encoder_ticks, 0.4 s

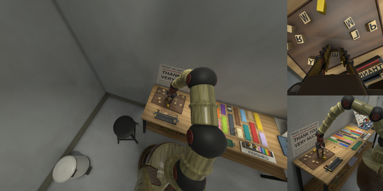R joints -8 33 32 84 0 31 43, 619 87 41, 0 0 -100, -58 -82 0, 33. Torso joints 257. Base. Camera 48 211 956, 52 14 -84, 26 -96 0
1954,2419,2415,3005,2052,2399,2539,33,257,0,0,2048

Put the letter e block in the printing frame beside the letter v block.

1953,2422,2418,3005,2052,2388,2539,16,258,0,0,2048
